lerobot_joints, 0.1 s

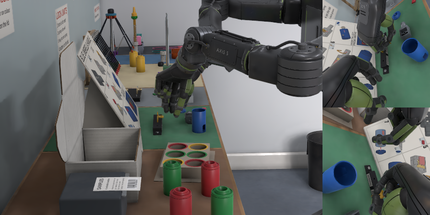R joints 94 22 -107 109 -135 59 -122, 490 17 43, 22 -14 -97, 74 67 7, 0, tips 18 39 106, 19 53 108, 6 43 72, -10 40 64, -22 39 58. L joints 79 53 -77 110 80 -58 -12, 495 152 88, 19 9 -98, -43 90 0, 27, tips 15 -26 124, 23 -68 125, 7 -68 125, -10 -40 66, -22 -39 60. Torso joints 273. Base. Camera 504 1505 486, 2 -96 -28, -100 -1 -2
{"right_j1.pos": 94.5, "right_j2.pos": 21.5, "right_j3.pos": -106.9, "right_j4.pos": 108.6, "right_j5.pos": -135.2, "right_j6.pos": 59.2, "right_j7.pos": -121.7, "right_grip.pos": 0, "right_thumb_x.pos": 17.6, "right_thumb_y.pos": 38.6, "right_thumb_z.pos": 106.5, "right_index_x.pos": 19.0, "right_index_y.pos": 52.5, "right_index_z.pos": 108.2, "right_middle_x.pos": 6.4, "right_middle_y.pos": 43.4, "right_middle_z.pos": 71.9, "right_ring_x.pos": -10.0, "right_ring_y.pos": 40.2, "right_ring_z.pos": 63.6, "right_little_x.pos": -21.6, "right_little_y.pos": 39.1, "right_little_z.pos": 57.8, "left_j1.pos": 79.0, "left_j2.pos": 53.3, "left_j3.pos": -77.4, "left_j4.pos": 109.7, "left_j5.pos": 80.1, "left_j6.pos": -57.5, "left_j7.pos": -12.2, "left_grip.pos": 29, "left_thumb_x.pos": 14.6, "left_thumb_y.pos": -25.5, "left_thumb_z.pos": 124.3, "left_index_x.pos": 23.5, "left_index_y.pos": -67.7, "left_index_z.pos": 125.2, "left_middle_x.pos": 6.8, "left_middle_y.pos": -68.2, "left_middle_z.pos": 125.0, "left_ring_x.pos": -10.1, "left_ring_y.pos": -40.2, "left_ring_z.pos": 66.1, "left_little_x.pos": -21.5, "left_little_y.pos": -39.0, "left_little_z.pos": 59.6, "t1.pos": 273.3, "forward.pos": 0.0, "left.pos": 0.0, "turn_left.pos": 0.0}

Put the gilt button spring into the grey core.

{"right_j1.pos": 92.8, "right_j2.pos": 28.9, "right_j3.pos": -105.9, "right_j4.pos": 115.1, "right_j5.pos": -134.1, "right_j6.pos": 55.1, "right_j7.pos": -120.6, "right_grip.pos": 0, "right_thumb_x.pos": 18.0, "right_thumb_y.pos": 40.0, "right_thumb_z.pos": 105.6, "right_index_x.pos": 18.9, "right_index_y.pos": 51.1, "right_index_z.pos": 107.4, "right_middle_x.pos": 6.2, "right_middle_y.pos": 43.4, "right_middle_z.pos": 72.1, "right_ring_x.pos": -10.0, "right_ring_y.pos": 40.3, "right_ring_z.pos": 63.4, "right_little_x.pos": -21.4, "right_little_y.pos": 39.1, "right_little_z.pos": 57.7, "left_j1.pos": 77.7, "left_j2.pos": 51.1, "left_j3.pos": -79.2, "left_j4.pos": 114.9, "left_j5.pos": 66.9, "left_j6.pos": -56.2, "left_j7.pos": -3.6, "left_grip.pos": 29, "left_thumb_x.pos": 14.3, "left_thumb_y.pos": -25.5, "left_thumb_z.pos": 124.2, "left_index_x.pos": 23.5, "left_index_y.pos": -67.8, "left_index_z.pos": 125.3, "left_middle_x.pos": 6.8, "left_middle_y.pos": -68.4, "left_middle_z.pos": 125.0, "left_ring_x.pos": -10.2, "left_ring_y.pos": -40.3, "left_ring_z.pos": 66.7, "left_little_x.pos": -21.2, "left_little_y.pos": -39.0, "left_little_z.pos": 59.7, "t1.pos": 273.3, "forward.pos": -0.1, "left.pos": -0.1, "turn_left.pos": 0.0}
